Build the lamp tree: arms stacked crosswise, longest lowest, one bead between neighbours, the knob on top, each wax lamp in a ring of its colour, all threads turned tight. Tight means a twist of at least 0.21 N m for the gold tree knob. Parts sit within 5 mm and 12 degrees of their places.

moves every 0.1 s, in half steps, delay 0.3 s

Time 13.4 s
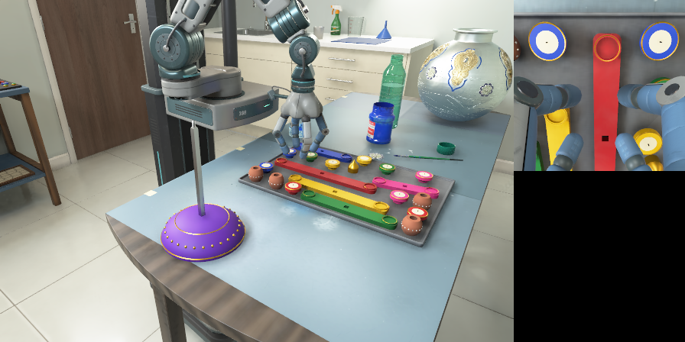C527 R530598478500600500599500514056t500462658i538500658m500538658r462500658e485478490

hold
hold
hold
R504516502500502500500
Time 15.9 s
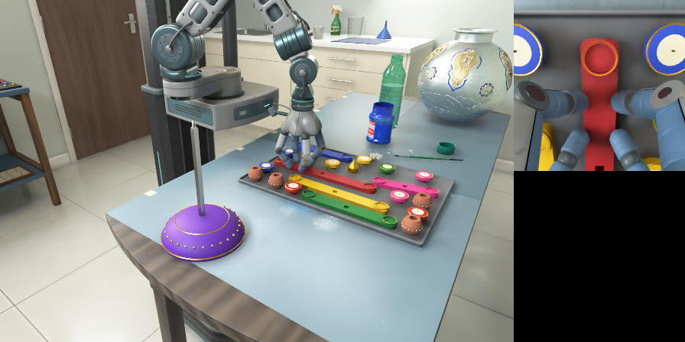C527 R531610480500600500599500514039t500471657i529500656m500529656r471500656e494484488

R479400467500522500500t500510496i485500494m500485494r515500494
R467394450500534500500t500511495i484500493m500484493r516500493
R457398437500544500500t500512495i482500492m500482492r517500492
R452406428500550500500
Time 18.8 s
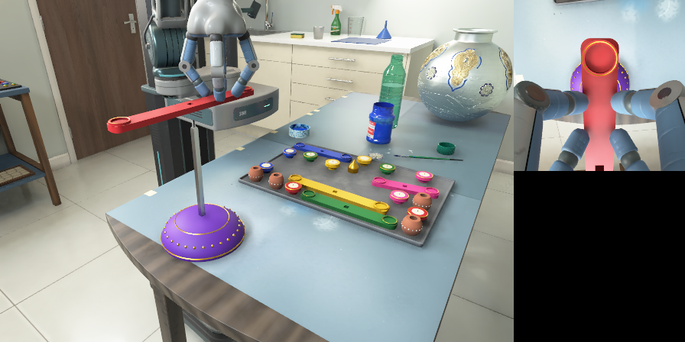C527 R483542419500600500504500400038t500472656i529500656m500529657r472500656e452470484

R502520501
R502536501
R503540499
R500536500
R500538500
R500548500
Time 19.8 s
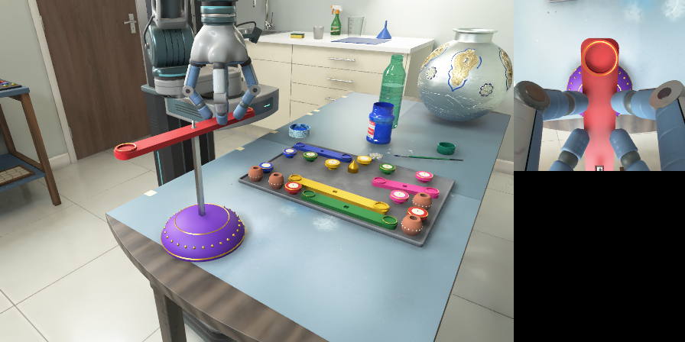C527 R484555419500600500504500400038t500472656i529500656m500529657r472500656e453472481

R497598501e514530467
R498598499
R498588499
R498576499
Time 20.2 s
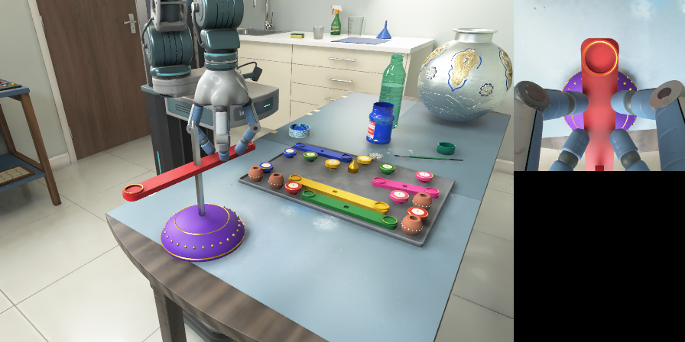C527 R484572419499600500503500400038t500472656i529500656m500529657r472500656e456476476

R498558499
R498540499
R498518499
hold
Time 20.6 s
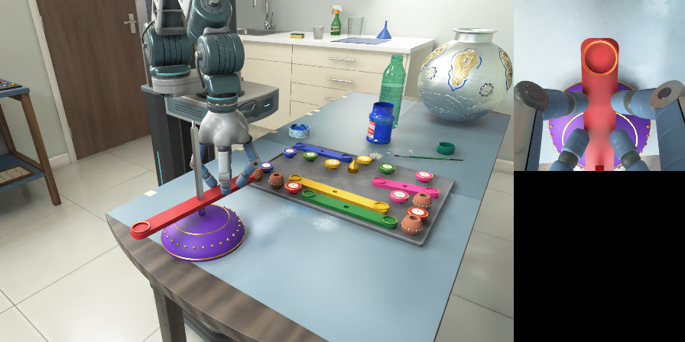C527 R484594419500600500504500400038t500472656i529500656m500529657r472500656e459482468

R498502499
hold
hold
Rt500517492i473500486m500474486r526500487
Rt500506497i487500494m500487494r512500495
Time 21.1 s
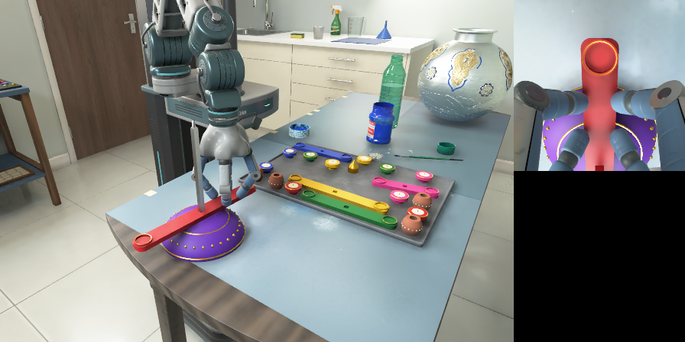C527 R484599419500600500503500400038t500472656i529500656m500529657r472500656e460484466

Rt500494500i504500500m500504500r495500500
Rt500489501i510500501m500510501r489500501
R498500499t500487502i512500502m500512502r487500502
Rt500493501i509500501m500512501r491500501
R502498501i504500500m500505500
Ri501500500m500501500r499500500
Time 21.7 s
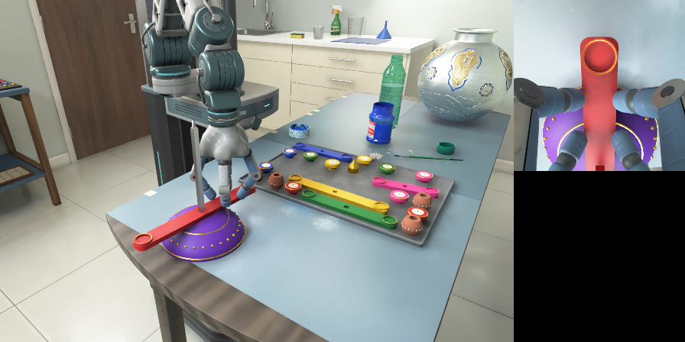C527 R483599419500600500503500400050t500464657i534500657m500534657r466500656e460485466

R502500501m500498500r501500500
Rr501500500
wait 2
R500470500
R501442507i499500500m500499500
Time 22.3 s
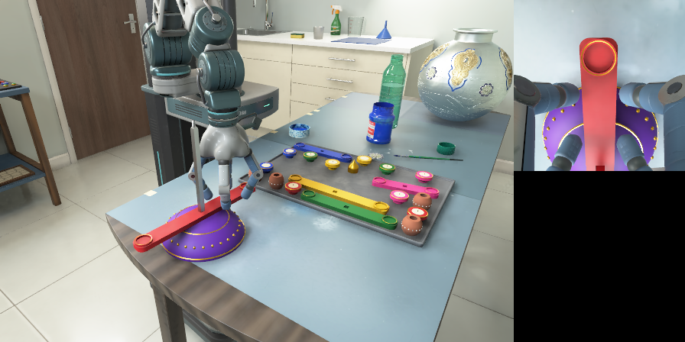C527 R484599419500600500503500400060t500460657i540500657m500540657r460500657e460484466

R513430538500496500500t500504499i494500499m500494499r505500499
R525438571500492500500t500504500i496500500m500496500r504500500
R534460596500492500500t500505499i492500498m500492498r508500498
R535486610502492501500t500503501i498500501m500499501r502500501
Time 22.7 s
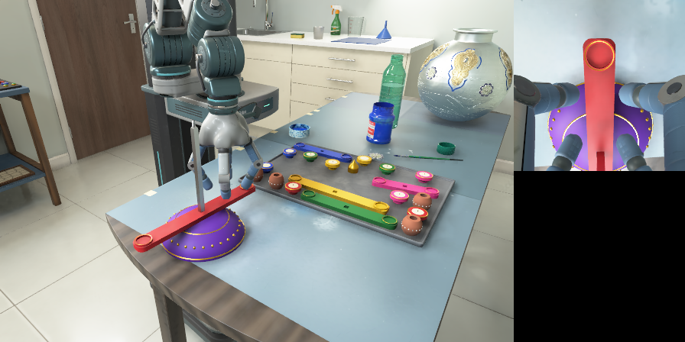C527 R484591420500600500503500400060t500460657i540500657m500539657r461500657e459481469

R538504613502490501500t500503499i494500499m500495499r505500499
R539516611502490501500t500499501i501500501m500502501r498500501e503490551
R536530608503490499500t500499500r499500500
R531542597503492499500t500499501m500502501r498500501
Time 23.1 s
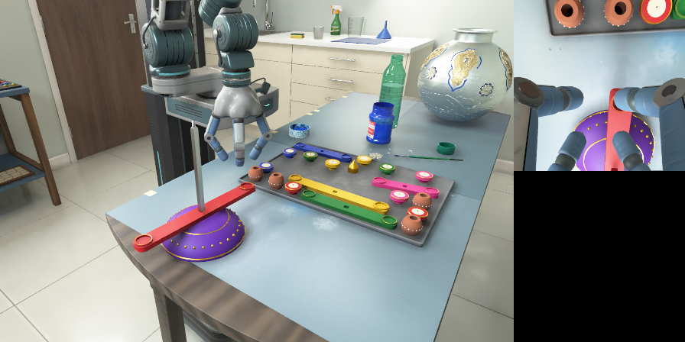C527 R490584438500600499509499400049t500465657i533500657m500533656r467500656e457473483

R523550566501494498500
R512550535
R503530514
hold
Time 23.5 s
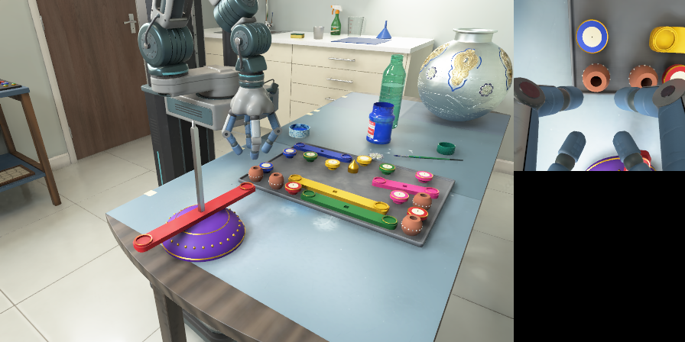C527 R497590460500600500515500401050t500465657i534500657m500534657r466500657e460472491

R503500499
hold
hold
hold
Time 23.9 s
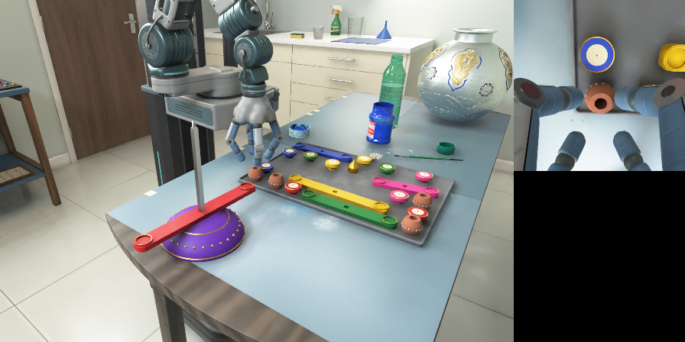C527 R499597465500600500517500401050t500465658i534500657m500534658r465500657e464474490

R502528501502498501500
R504556502
R504560502
R499544502
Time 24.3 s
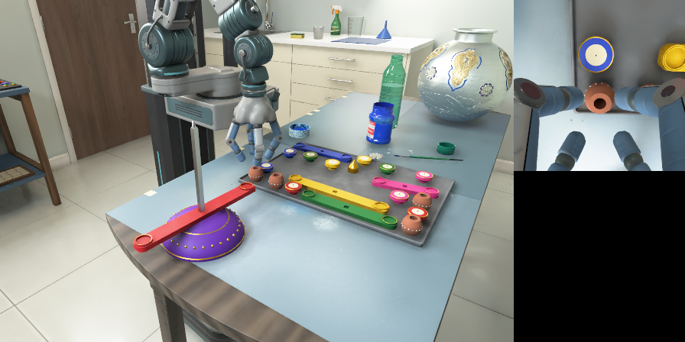C527 R499597465500600500517500401050t500465658i534500657m500534658r465500657e464474490

R497522501
R500508500
hold
Rt500506500i495500500m500494500r505500500
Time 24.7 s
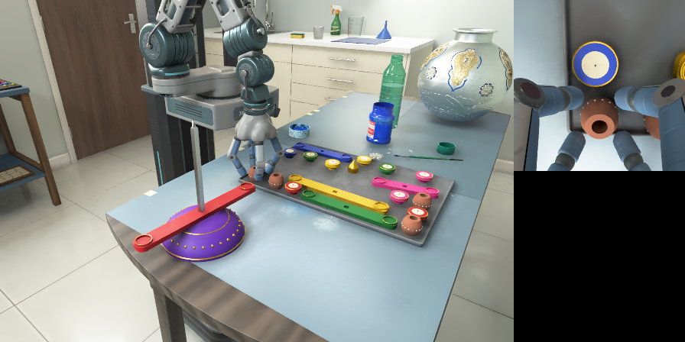C527 R500608465500600501517501402050t500465658i534500657m500534658r465500657e472479484

hold
Rt500506500i495500500m500494500r505500500
Rt500506500i495500500m500494500r505500500
Rt500506500i495500500m500494500r505500500
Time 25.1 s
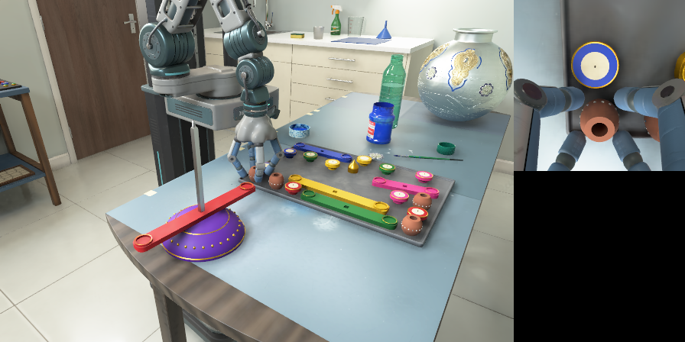C527 R500609465500600501517501402048t500466658i533500657m500533658r466500658e473480484

Rt500501500i495500500m500499500r505500500
Rt500503498i498500499m500496498r502500499
Rt500506497i494500497m500491496r506500497
Rt500509496i489500495m500487494r511500495
Rt500510497i487500495m500485494r513500495
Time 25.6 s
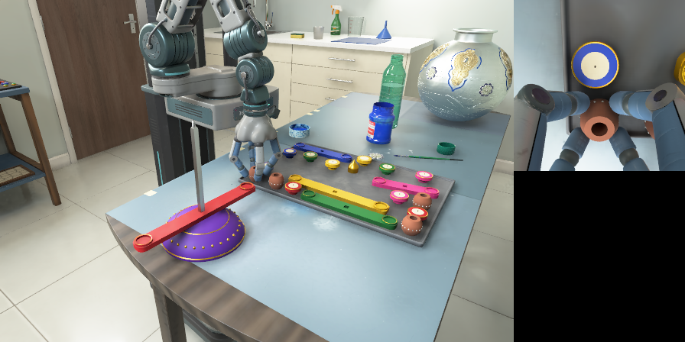C527 R500609465500600500517500402035t500473658i527500658m500528659r472500658e472480484

Ri488500495r512500495
hold
Rt500509496
hold
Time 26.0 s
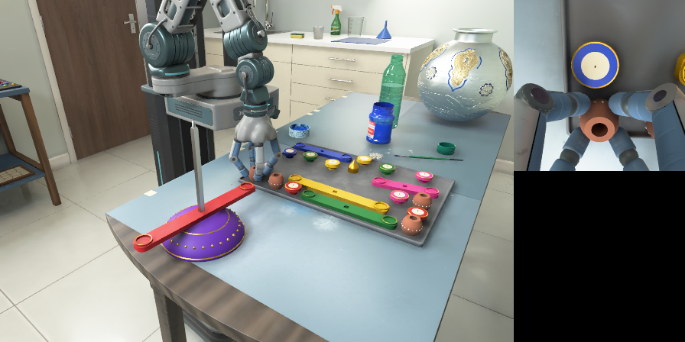C527 R500609465500600501517501402033t500474658i526500657m500527658r473500657e473480484

hold
R499466497
R497430492500498500500
R485406472500494500500
R474398448500490500500
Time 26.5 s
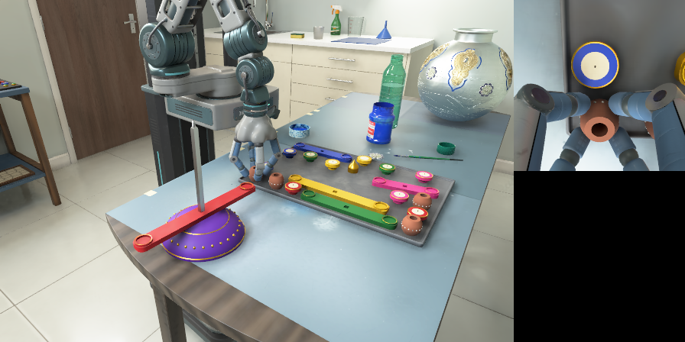C527 R500609465500600501517501402033t500474657i526500657m500527658r473500657e473480484

R467396428500488500500
R462402419499488502500
R459406416499486502500
R460410414501484503500
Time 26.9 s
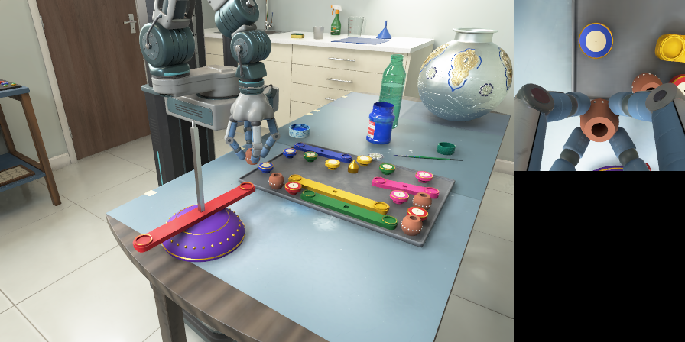C527 R497591459501600500521500402033t500474657i526500657m500527658r473500657e460472490

R458412412501484503500
R459414410499484502500
R456414408500484500500e491510475
R456414408500484500500e496514464
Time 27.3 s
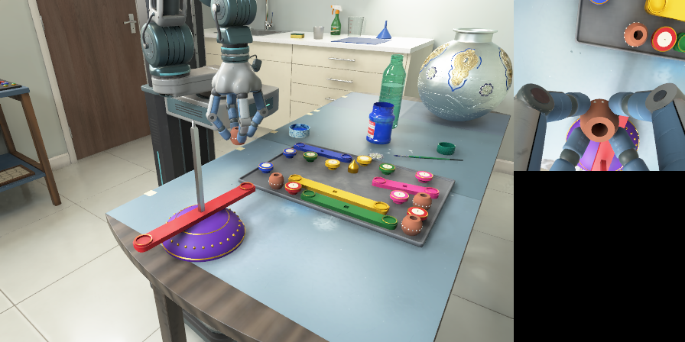C527 R489571442500600500531500405033t500474657i526500657m500527658r473500657e451469492

R454418406499484502500
R456424406499486502500
R464446420499488502500
R471468438499490502500
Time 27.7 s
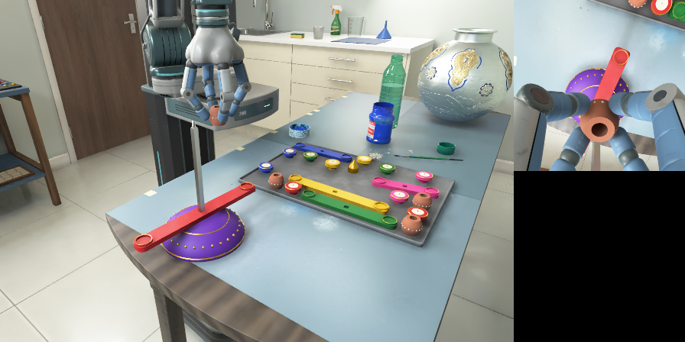C527 R481555426500600501541501409033t500474657i526500657m500527658r473500657e449470486

R484488465497494501500
hold
hold
hold
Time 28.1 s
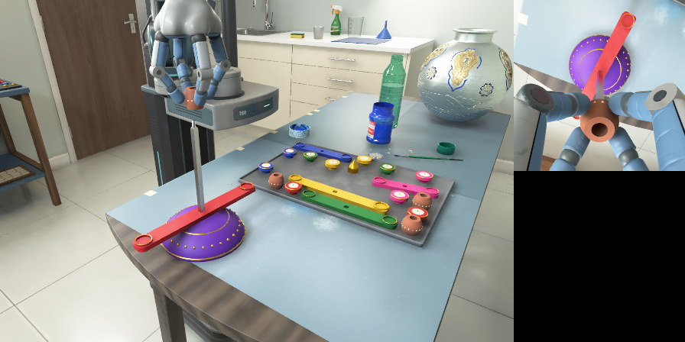C527 R472541408500600501549501413033t500474657i526500657m500527658r473500657e451473476

hold
R503520499500498500500
R504542500
R504550502
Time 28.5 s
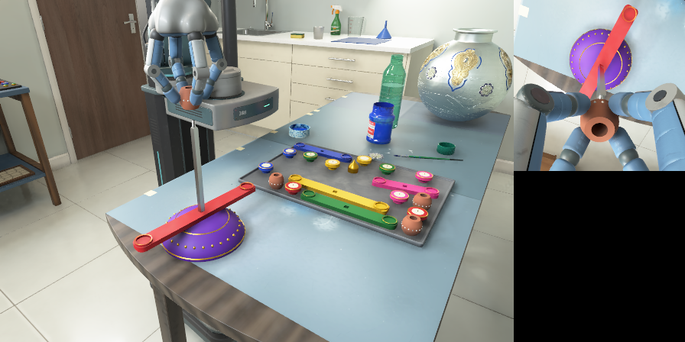C527 R471541406499600500551500414033t500474657i526500657m500527658r473500657e451473475

R501548503
R501552503493500501500
R501560503483500504500
R501554507474500506500
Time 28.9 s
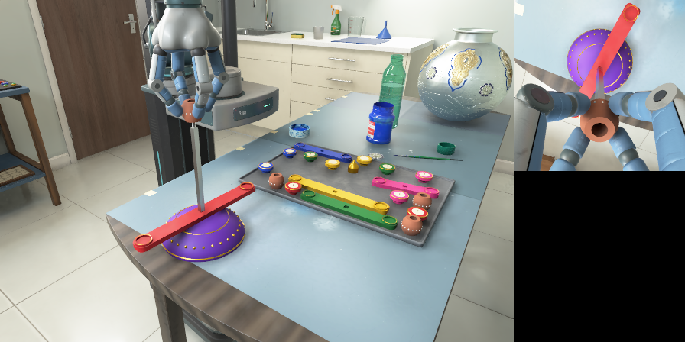C527 R472548405499600500552500414033t500474657i526500657m500527658r473500657e451474474

R501542507465500507500
R503540508462500508500
R503540508461500510500
R503542508461500510500e505500535
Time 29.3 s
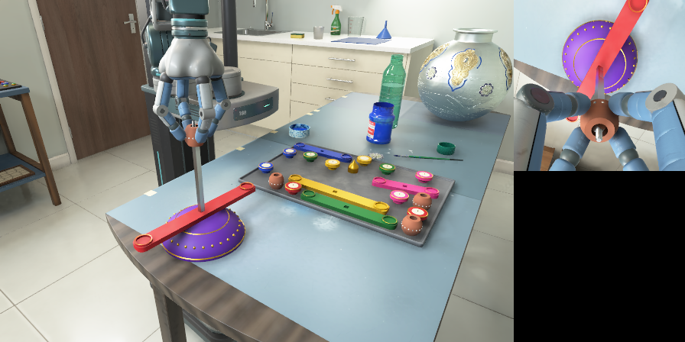C527 R472559406497599489552493415033t500475657i526500657m500527658r473500657e451473478

R501546507461500510500t500507498i489501496r513501495e513508527
R502562505471500508500
R501584503483498504500
R502596501
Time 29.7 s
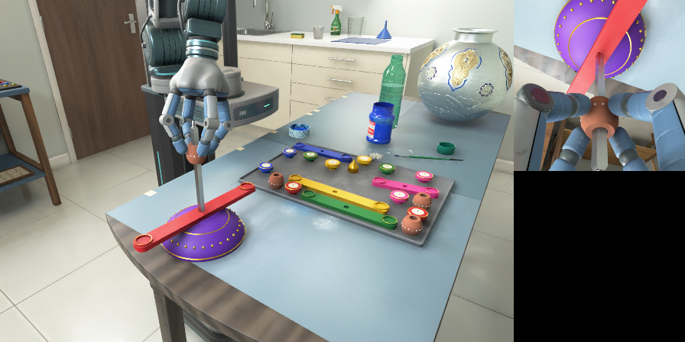C527 R472568407490592463553473419033t500475657i525500657m500527658r473500657e452472487

R500590500498500499500
R500568500i489501495r509501496
R500546500
R498522499
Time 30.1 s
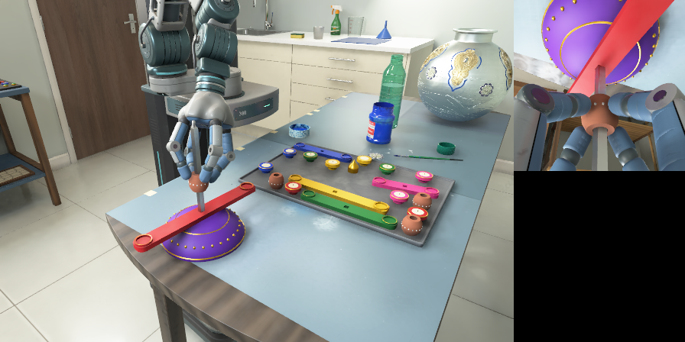C527 R472581407487586450555464424032t500475657i526500657m500526658r475500657e458476483

hold
hold
hold
Rt500503499i495501498m500493497r505501498
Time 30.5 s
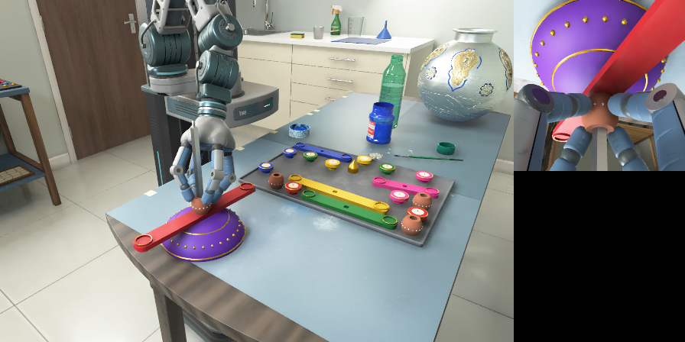C527 R472594407487586450554464424031t500475657i525500656m500526658r475500657e462481477

Rt500499500i500500501m500499500r500500501
Rt500498500i502500500m500502500r498500500
Rt500496500i504500500m500504500r496500500
Rt500491500i509500500m500508500r492500500
R500502500t500491500i510500500m500508499r491500500
Rt500495500i505500500m500505499r494500500
Rr498500500
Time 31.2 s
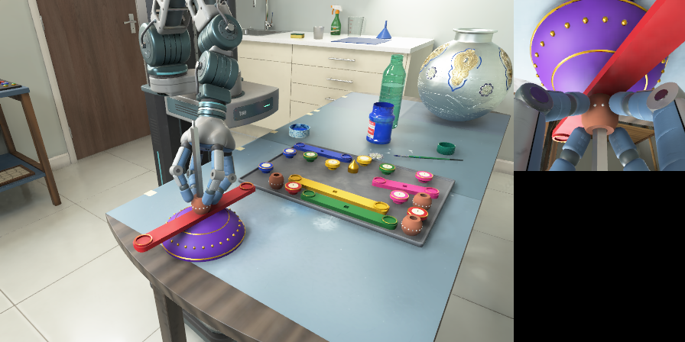C527 R472594407488586450554464424035t500474657i527500657m500528658r473500657e462481477

Rm500499500
Rm500499500
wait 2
R505474515
R510446532
R519428553504494502500
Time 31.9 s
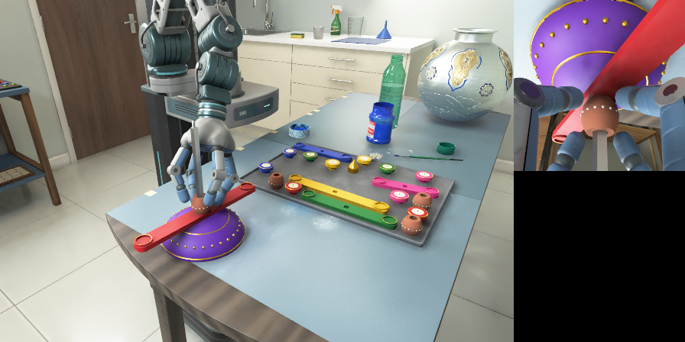C527 R472595407487586450554464424050t500465657i535500657m500535657r465500657e462481477

R531428567508486506500t500499500i501500500m500501500r499500500
R554450579517474511500
R575476587526460515500t500498500i502500500m500502500r498500500e501486535
R591498585533450516500e514494514
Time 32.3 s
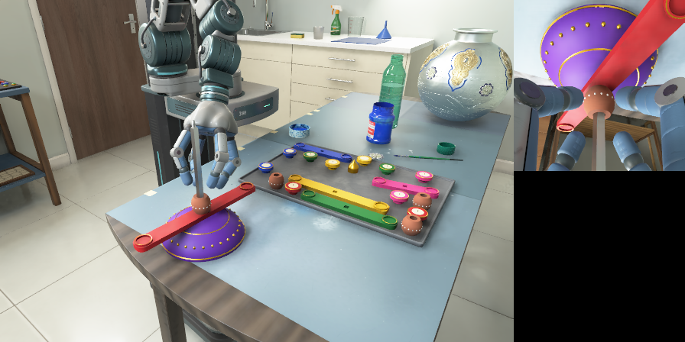C527 R474585413488586451555465425050t500465657i535500657m500535657r465500657e459475485

R597508581533446516500t500498500i502500500m500502500r498500500e529502497
R603520575533444514500
R606526569533442509500
R605530565533442505500m500501500r499500500
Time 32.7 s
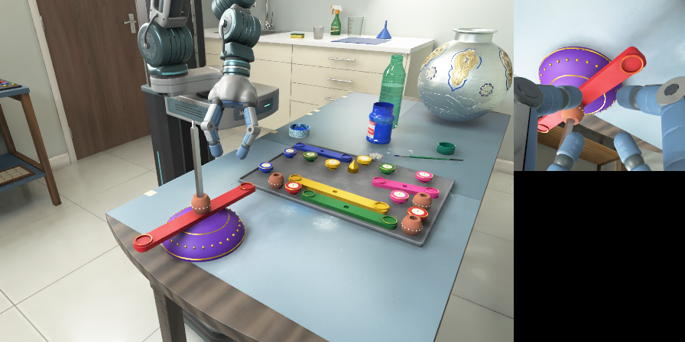C527 R486578429491591460573479435053t500464657i536500657m500536657r464500657e458471494

R607536561531442504500
R603546555528444501500
R594554550525450497500e575538464
R568556534519464497500e559538472
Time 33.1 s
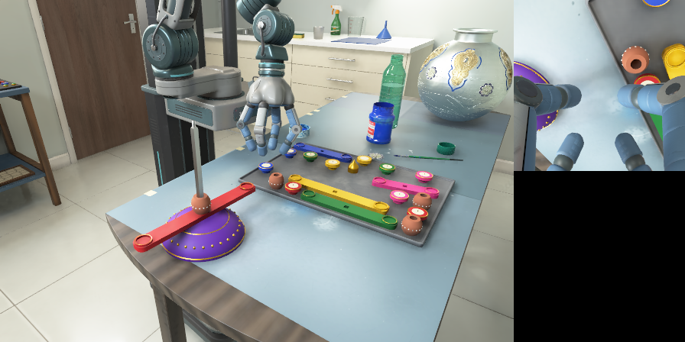C527 R507583445495598479594498467056t500462657i538500657m500537657r463500657e468473489

R537552520510480496500
R515534506503492497500
hold
R502502501501500498500
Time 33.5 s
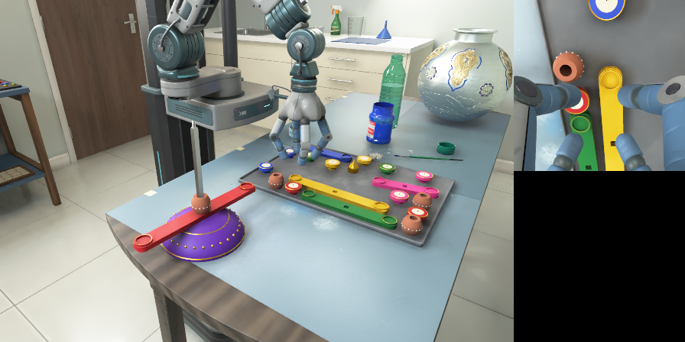C527 R527593456499600497600502504056t500462657i538500657m500538657r462500657e483479482

R500500500
hold
R500516500
R502544501500498500500
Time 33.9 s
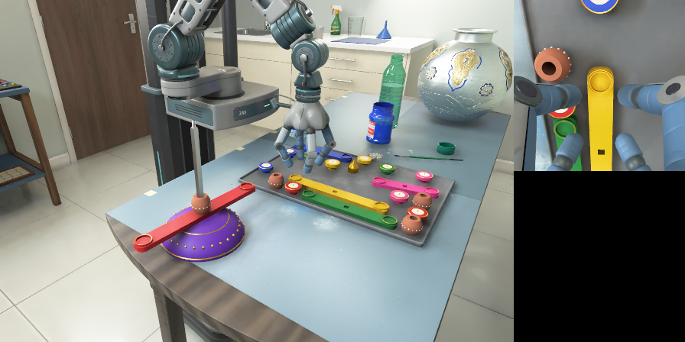C527 R531598458500600499599500510056t500462657i538500657m500538657r462500657e486482481

R502560501
R502556501501498498500
R500538500
R500516500
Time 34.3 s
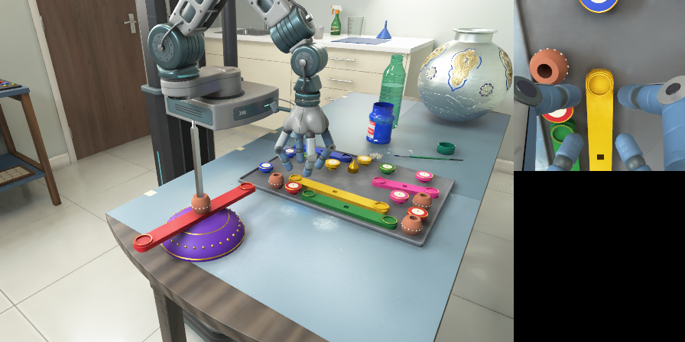C527 R531601458500600500599500510056t500462657i538500657m500538657r462500657e488484479

R500504500500500500500
R499500502
Rt500504500i496500500m500495500r505500500
hold
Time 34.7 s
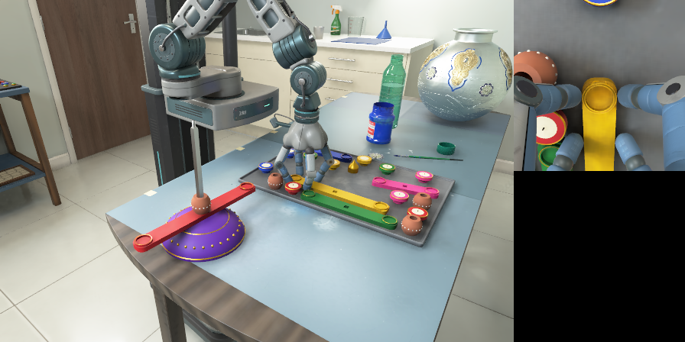C527 R531611458501600500599499512056t500463657i538500657m500538657r462500657e492488477

Rt500504500
Rt500499500i501500500m500499500r501500500
Rt500507497i488500496m500487495r512500495
Rt500516493i476500490m500475489r525500489
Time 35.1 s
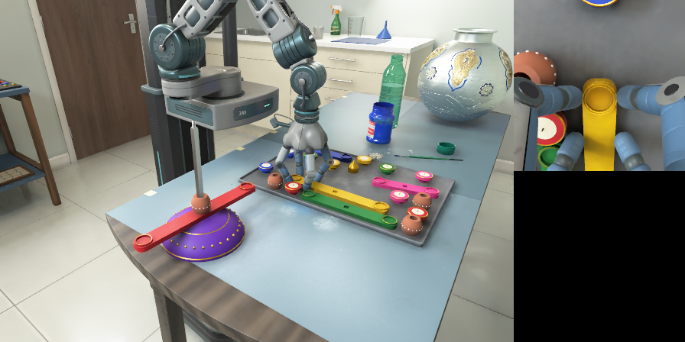C527 R531611458501600501599499512053t500464657i536500657m500536657r464500657e492488477

Rt500521491i468500485m500468484r532500484
Ri473500487m500475488r526500488
Ri474500487m500473486r527500486
hold
hold
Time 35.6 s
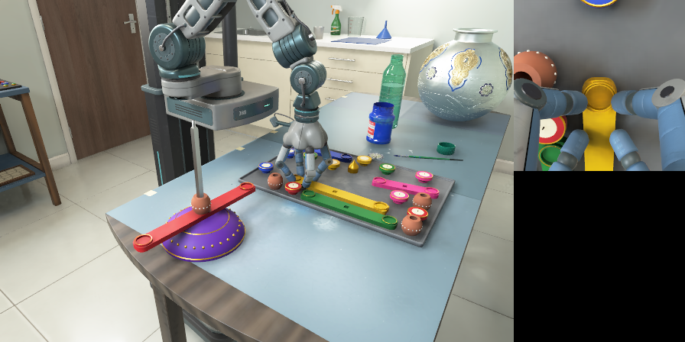C527 R531611458501600500599499512039t500471655i529500655m500529655r471500655e492488477

R496472498
R489436495
R466410482
R439402470500502500500
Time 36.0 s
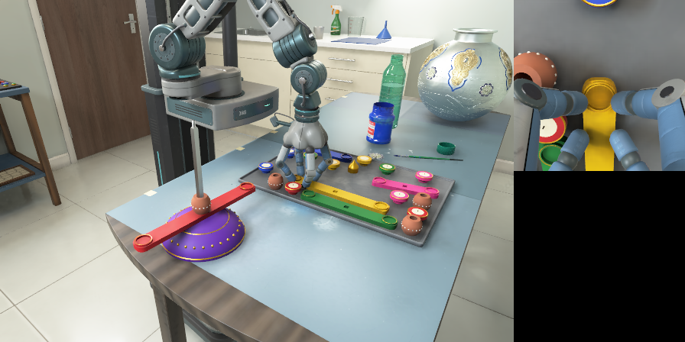C527 R531610458501600501599499512039t500471655i529500655m500529656r471500655e492488477

R419406460500504500500
R412412457500504500500e404466530
R408418456500504500500
R406420455
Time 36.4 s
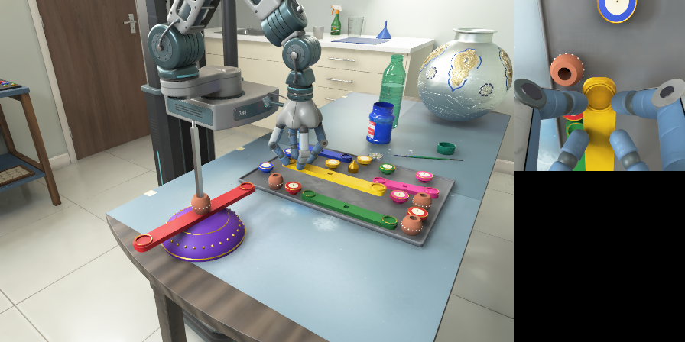C527 R524594455501600500599499511039t500471655i529500655m500529656r471500655e479478481

R405424452499502502500
R403426452499504502500
R401426453
R401426453500504500500
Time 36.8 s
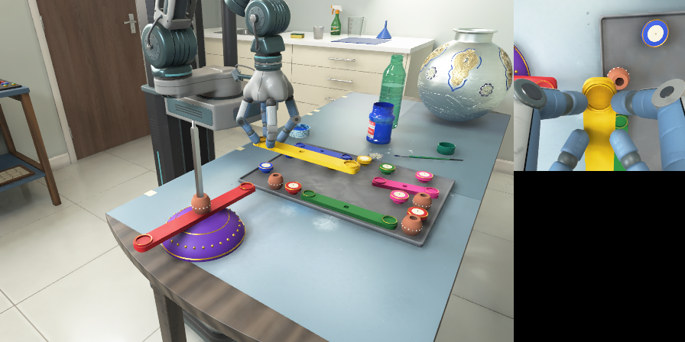C527 R505576446502600500600498509039t500471655i529500655m500529656r471500655e460472487

R401428451500504500500
R401430451500504500500
R399434450499504502500
R401438451499504502500
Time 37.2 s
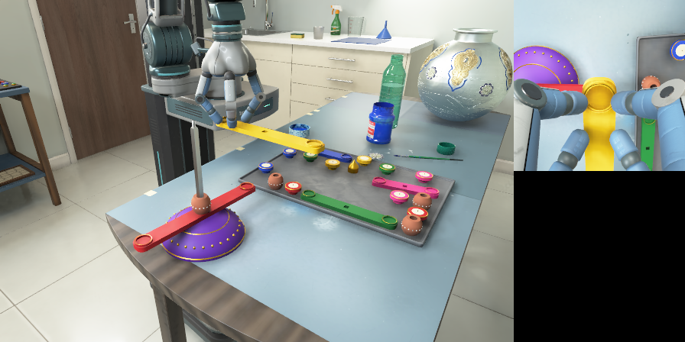C527 R484560436502600500600498507039t500471655i529500655m500529656r471500655e448469493

R417458459500504500500
R438478468
R466492482
hold
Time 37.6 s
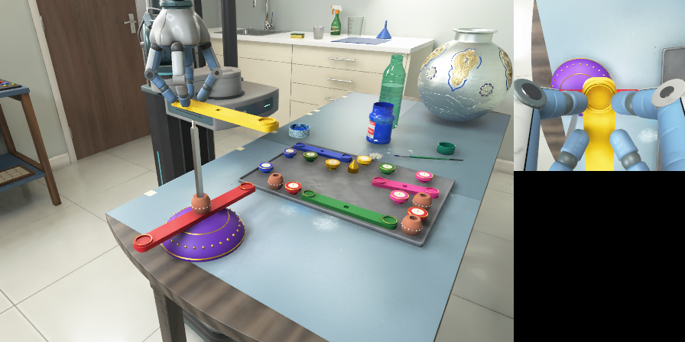C527 R463546425502600500600498504039t500471655i529500655m500529656r471500655e442468493

hold
R502500501497500501500
hold
hold
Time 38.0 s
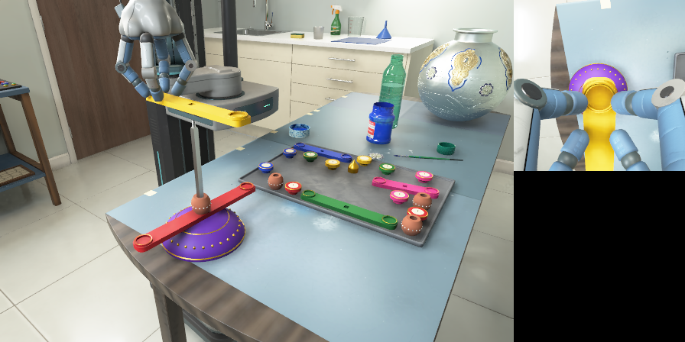C527 R454543421502600500600498503039t500471655i529500655m500529656r471500655e441469491

hold
R496516505503502499500
R494532508504504500500e492508494
R495538507
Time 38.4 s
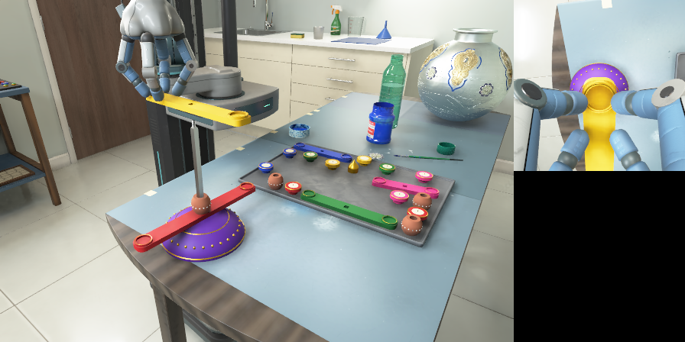C527 R454543421501600499600499503039t500471655i529500655m500529656r471500655e441469492

R498534504
R501538503501500498500
R502548501
R500568500t500505498i491500495
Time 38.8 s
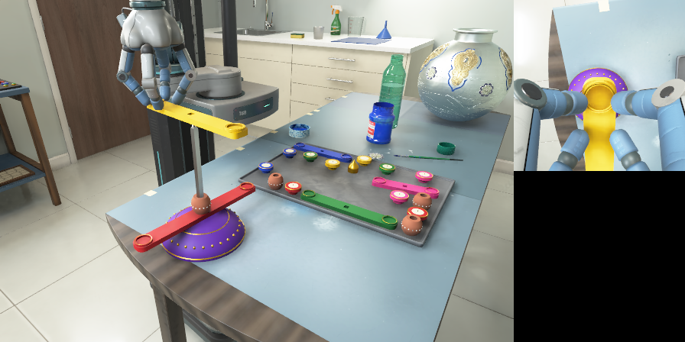C527 R454548422501600501600499501039t500471655i529500655m500529656r471500655e440470491

R500586500t500500501i500500501
R500586500t500499501i501500502
R500552500
Ri499500500
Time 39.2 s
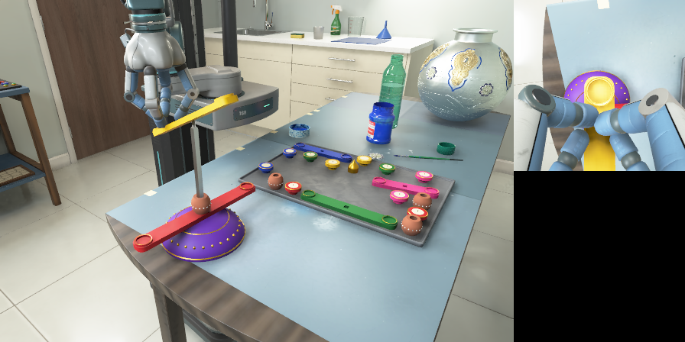C527 R454559423502600502600498501024t500486649i507500644m500529656r471500655e440471489

hold
R500500500
hold
hold
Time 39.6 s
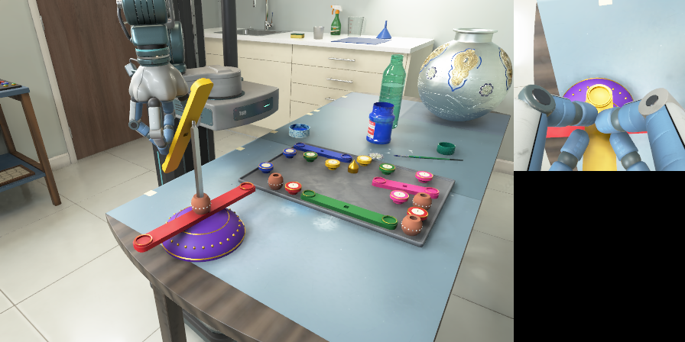C527 R454571422502600502600498501025t500485650i508500646m500529656r471500655e440473485

hold
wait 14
R499488502
R498478504
R497472503
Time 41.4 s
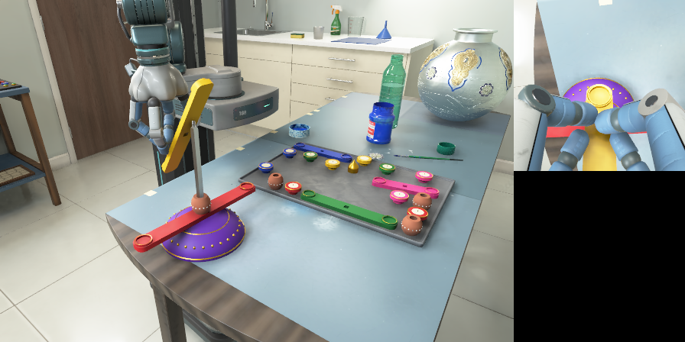C527 R454571422502600502600498501025t500485650i507500646m500529656r471500655e440473485

R497474503
R497474503
R497472503
R496472505
